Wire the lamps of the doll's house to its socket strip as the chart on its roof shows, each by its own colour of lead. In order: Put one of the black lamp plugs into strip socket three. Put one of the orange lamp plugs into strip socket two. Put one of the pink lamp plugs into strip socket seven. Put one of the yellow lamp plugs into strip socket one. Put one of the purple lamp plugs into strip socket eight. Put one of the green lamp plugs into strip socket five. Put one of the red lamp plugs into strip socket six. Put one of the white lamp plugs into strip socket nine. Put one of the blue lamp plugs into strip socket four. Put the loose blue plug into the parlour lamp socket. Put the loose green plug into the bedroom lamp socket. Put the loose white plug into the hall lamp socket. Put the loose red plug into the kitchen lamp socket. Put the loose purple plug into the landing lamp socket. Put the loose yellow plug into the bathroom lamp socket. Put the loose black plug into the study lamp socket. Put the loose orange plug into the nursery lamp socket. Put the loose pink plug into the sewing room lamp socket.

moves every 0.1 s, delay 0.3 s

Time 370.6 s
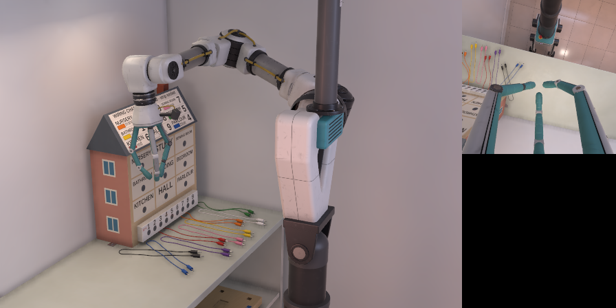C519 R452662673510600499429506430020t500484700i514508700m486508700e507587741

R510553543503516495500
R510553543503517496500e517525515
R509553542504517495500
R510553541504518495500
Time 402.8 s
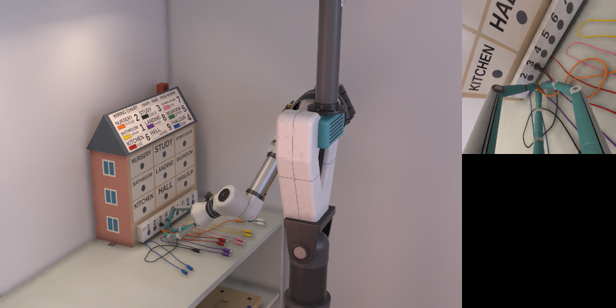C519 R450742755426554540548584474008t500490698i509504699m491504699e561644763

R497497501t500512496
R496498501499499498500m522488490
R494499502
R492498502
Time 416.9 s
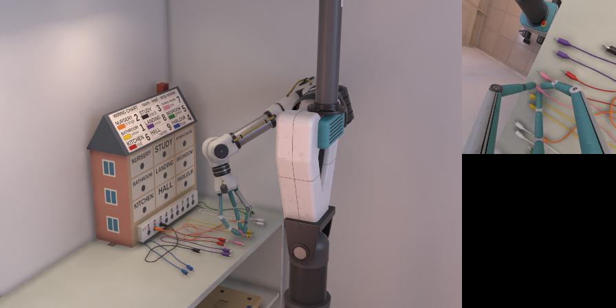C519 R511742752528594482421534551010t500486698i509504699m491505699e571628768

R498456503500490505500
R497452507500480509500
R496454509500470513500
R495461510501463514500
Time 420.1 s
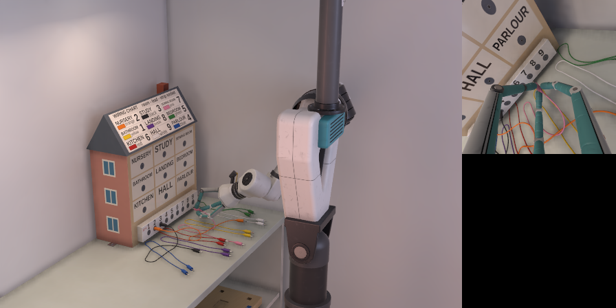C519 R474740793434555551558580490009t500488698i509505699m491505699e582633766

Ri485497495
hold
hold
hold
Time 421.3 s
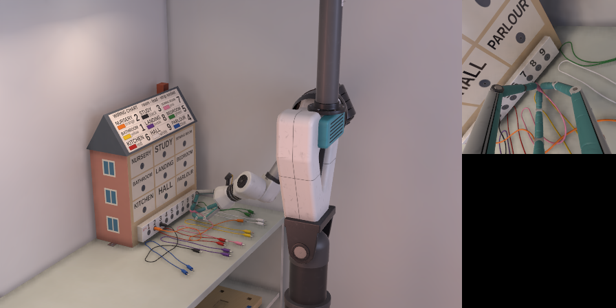C519 R471742795434555551558580489009t500488698i509505699m491505699e579635766

R495497499i476493490m524493490
R494497500499501497500t500507498e500504499
R494498502e499505499
R493498503i476493490e498505499
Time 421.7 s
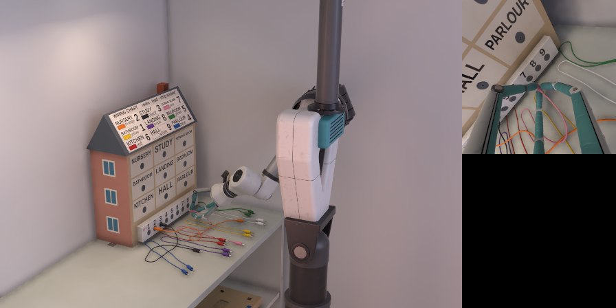C519 R471742795439560551563576486007t500490698i508505699m492505699e578633766

R492498503e494502500
R491498503m524493490e493502500
R492497503t500506498e494501500
R493498502e495501500
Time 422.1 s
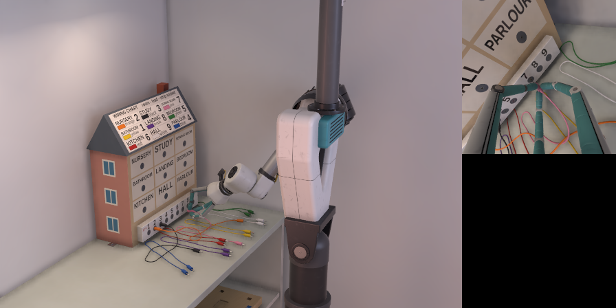C519 R469742796441563551565574484007t500490698i508505699m492505699e577634766

R494497502m524493490
R494498502
R497498501
R500498499t500505499
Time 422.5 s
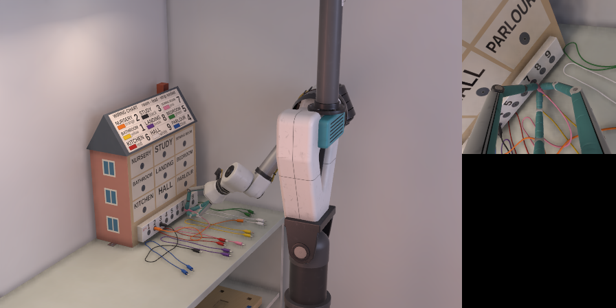C519 R466742797441563550565574484007t500491697i508506699m492506699e575634766

Ri475492490
R500499499
hold
hold
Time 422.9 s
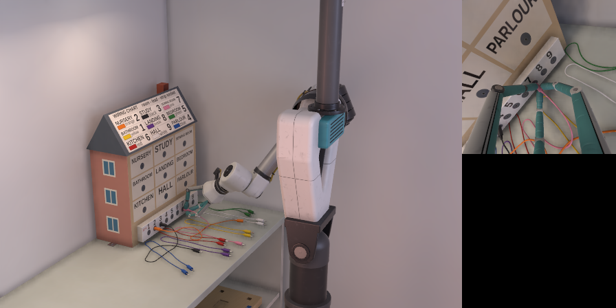C519 R465742798441563550565574484007t500491697i508506699m492507699e574634766

R502499499501499502500t500502499i487496495m512496495
R503500498502498504500t500501500i500500501m500500501
R507501497504497507500t500499500i501501500m499500500
R509502495505496509500t500498500i501501500m499501500
R508502495504497507500t500497500i501501499m499501499
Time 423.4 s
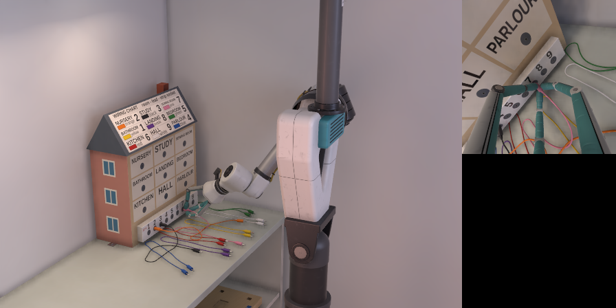C519 R465742798440562551565575485008t500490698i508506699m492507699e575635766

hold
hold
Ri501501500m499501500
Ri502501500m498501500
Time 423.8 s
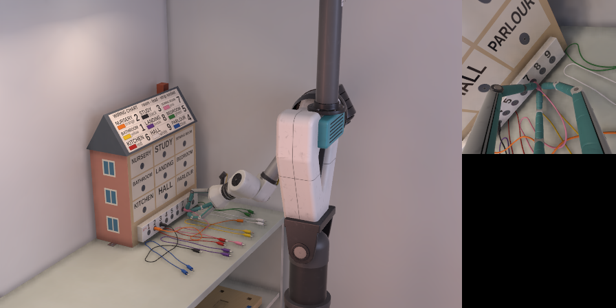C519 R467742797433554551558581491012t500487698i510507700m490507699e577637765

Rt500499501i498498500m501498500
R501499498t500501501i497497500m503497500
R502499498t500502501
Rt500503501i496497500m503498501
R501498499t500499500i496497500m503498500
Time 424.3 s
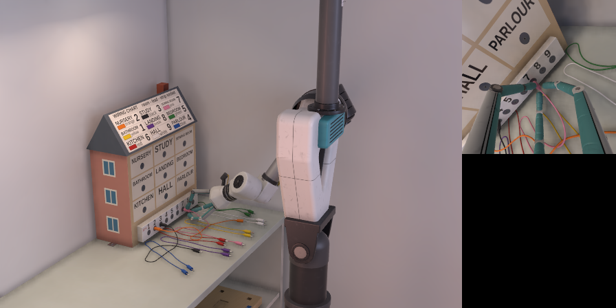C519 R467742797432553551558581491015t500486698i512508699m488508699e578638765

R499498499i496497500m504498500
Ri501500500m504497500
R497497500t500503499i496498498m503498499
R496496501t500510497i488493495m511494495
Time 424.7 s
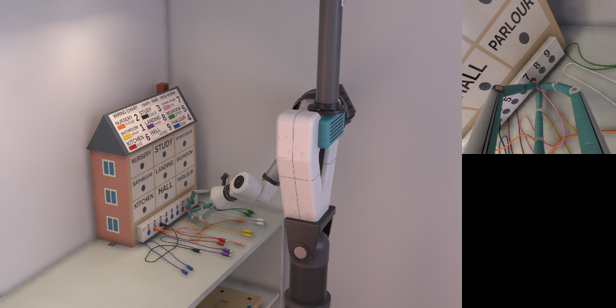C519 R468742797432553551558581491008t500487700i508505700m492505700e578638765

Rt500514495i481489491m517490491
R497497500t500515495i479487490m520487490
Rt500514495m519488491
hold
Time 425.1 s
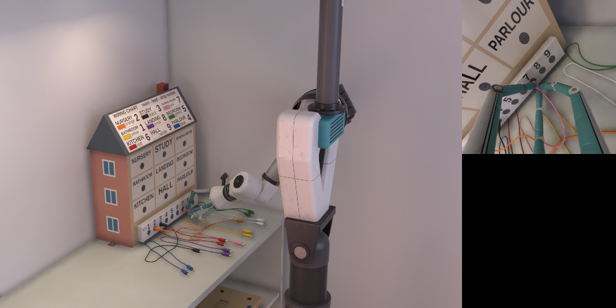C519 R467742797433553551558581491006t500488699i507504699m494504699e578638765

hold
R497498499
R496498499
R495497500
R493497501
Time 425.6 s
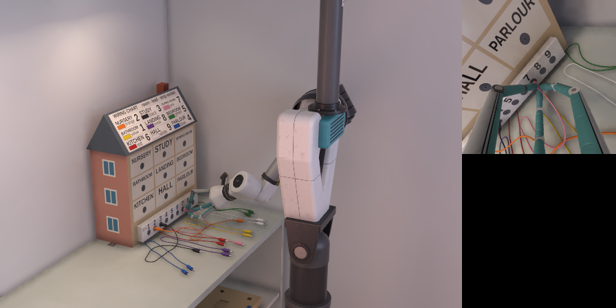C519 R467742797433553551558581491004t500490698i506505699m495504699e578638765

R492496502
R491496502
R491496503
R491496503
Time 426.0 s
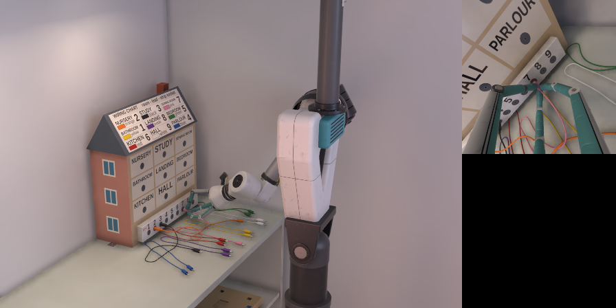C519 R467742797433554551558581491004t500490698i506505699m495505699e577638765

R496498500
R500498498
hold
R500498498
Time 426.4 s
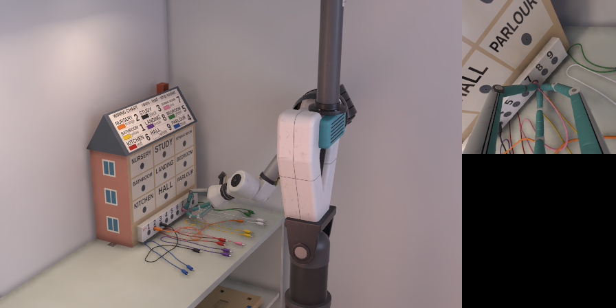C519 R465742798433554551558581491004t500491697i505506699m495506699e576638765

hold
hold
Rt500511496i482488491m516489492
Rt500504499i492494496m507495496
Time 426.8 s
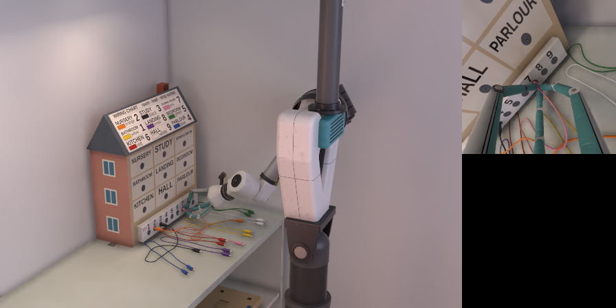C519 R466742797433553551558581491004t500490698i506505699m495505699e577638765

Rt500497501i504501499m496501499
Rt500494502i508503501m492503501
Rt500494502i508503501m491503501
Rt500496501i506502501
R505497497t500499500i502501500m498501500
R513495493i499500500m501500500
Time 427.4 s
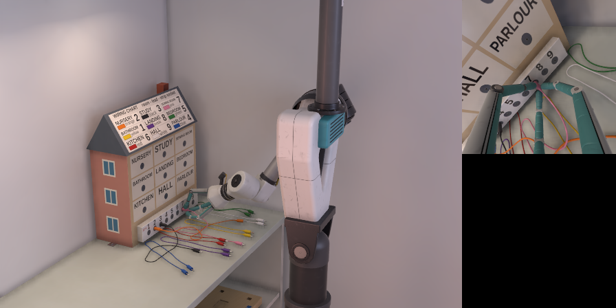C519 R465742797432553551558581491014t500486699i511507699m489507699e577638765

R524492486499500500500t500501500
R535488479498501501500
R539485476491506502500
R537485477479515504500
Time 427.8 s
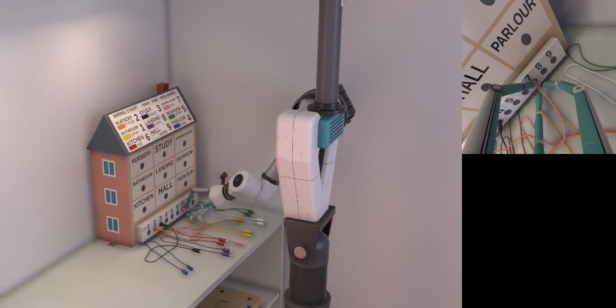C519 R468741796433553551558581491020t500483700i514508700m486508699e578638765

R530485480468523505500
R523488483462529506500
R518489486461533505500
R516490487462535504500
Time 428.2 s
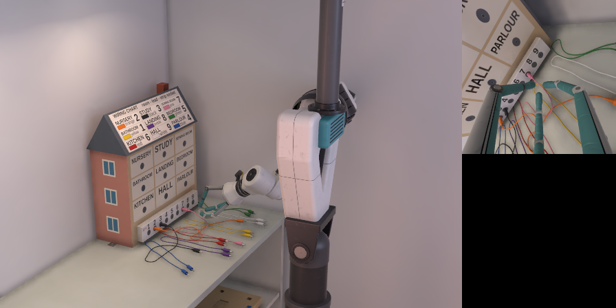C519 R481737789436559549553580472019t500484700i513508700m486508699e589632765

R516491488464537503500
R516491488466540501500
R515492489468542500500
R515493488469543498500
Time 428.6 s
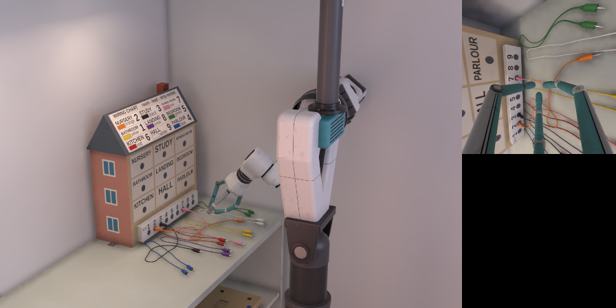C519 R488735783450577540526557422019t500484700i513508700m486508699e597626764

R514494489472545496500
R514495489474546495500e489495504
R513495490477547493500e484495505
R513496491479548491500
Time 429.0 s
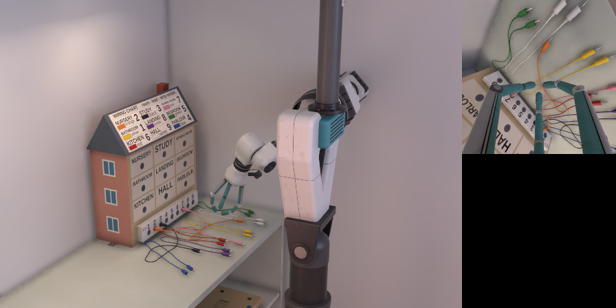C519 R495733779466590528479521405019t500484700i513508700m486508699e599623764

R512497491481549489500
R511498492484550488500
R510499493487551486500
R510500493489551484500
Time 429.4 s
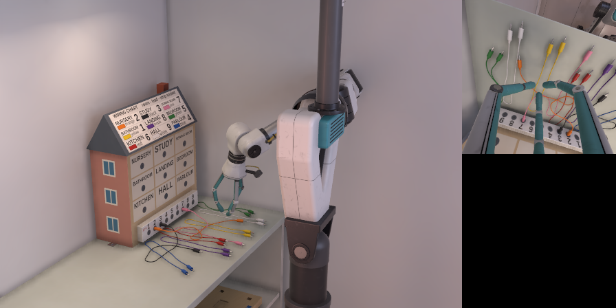C519 R501733775486598514429500430019t500484700i513508700m486508699e594621765

R509501494492550482500
R508502495495550481500
R508504495497546481500e468506502
R509506496499540482500e470506501
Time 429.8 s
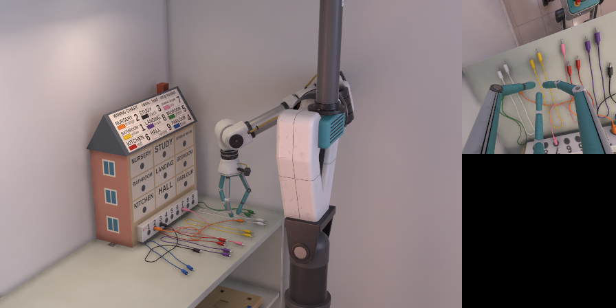C519 R506733772508600499402508484019t500484700i513508700m486508699e585622767

R510508497500529486500e479506500
R510511497501518491500e486505500
R510511498501509495500e495506499
R507508499e497502500
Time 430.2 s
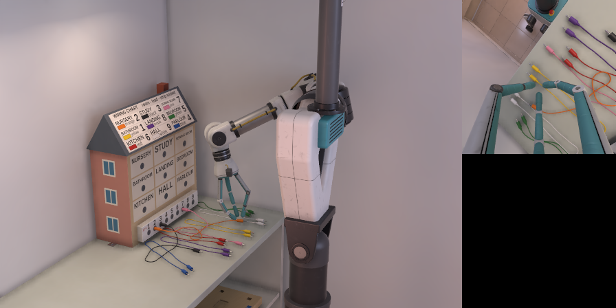C519 R510735770526595486412530536019t500484700i513508700m486508699e574625768

Re498501500
R501501499
hold
hold
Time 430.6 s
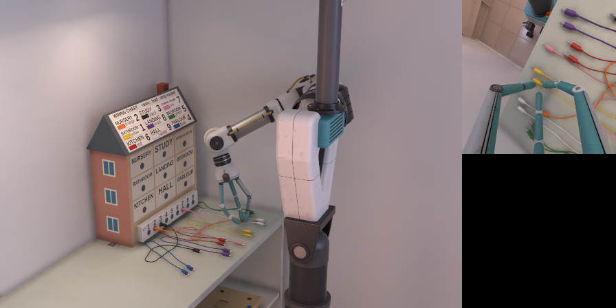C519 R513739770530594483419535547019t500484700i513508700m486508699e571626768

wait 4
R505507497500498501500
R508516495
R510520495500498501500
R507517496
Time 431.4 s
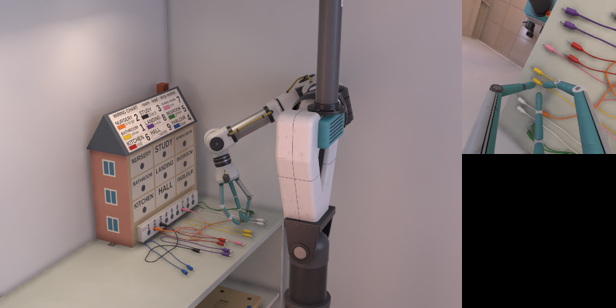C519 R513739770530594483418535546019t500484700i513508700m486508699e571626768

R504512497
R502507497
R502502497
R503500497
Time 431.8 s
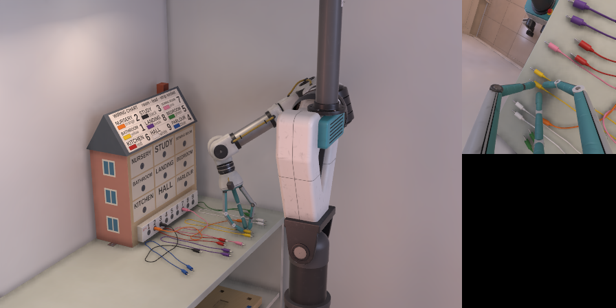C519 R516746769530594484417534544019t500484700i513508700m486508699e572628768

R504500497i501500500
R504500497
Rt500499500
hold
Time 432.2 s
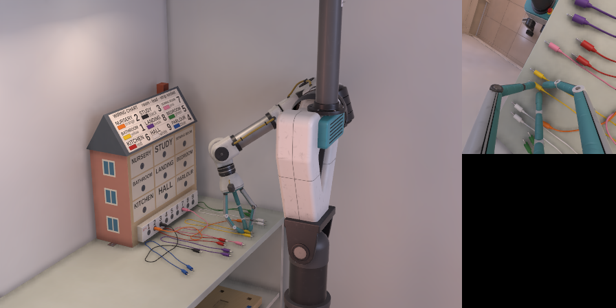C519 R516747768529594484417534544018t500485700i513508700m486508699e572628768

hold
hold
hold
R502500498500498500500i497498500m503498500
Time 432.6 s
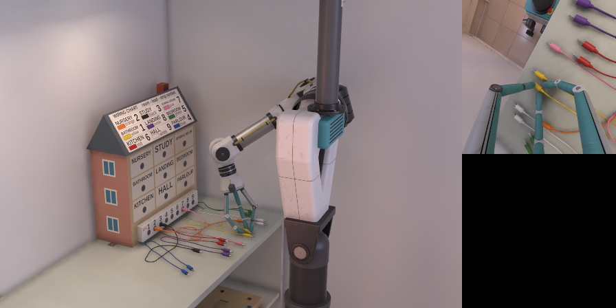C519 R517747768529594484417534544019t500484699i514508700m486508699e572628768

R502500497500496500500i496497500m504498500
Ri496497500m504498500
R502500497i495498500m504498500
R503499498i495498500m501500500
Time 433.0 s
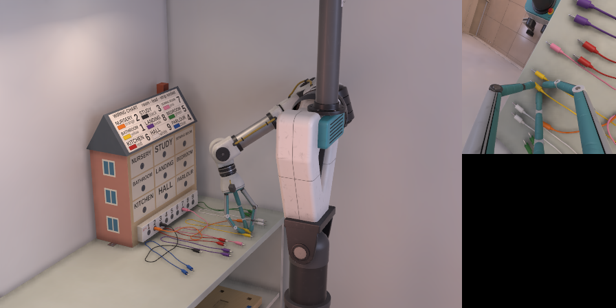C519 R517747768530594484416534543017t500484699i512507700m488507699e572628768

Rt500503499i496498498m504498498
R503498498t500507498i491495496m510495496
R502496498t500508497i490494495m512493495
R501493498t500506498i491495496m510494496
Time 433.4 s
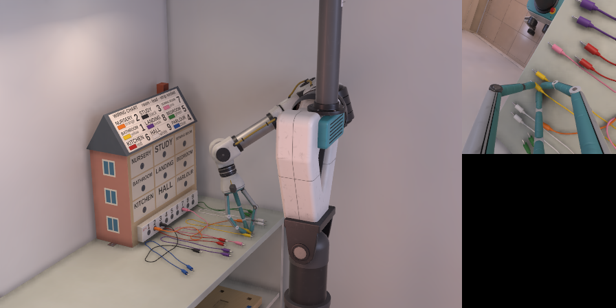C519 R517747768530594485415534541013t500484699i509505700m489506700e572628768

R501490498
R502486498t500504499i490496496m510496496
R503483498
R502486498
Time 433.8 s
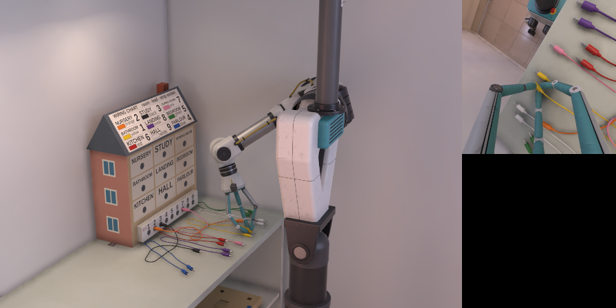C519 R518746767530594485415534541009t500487698i509504699m490504699e573628768

hold
R500497498500500499500i490497496m510497497
hold
hold
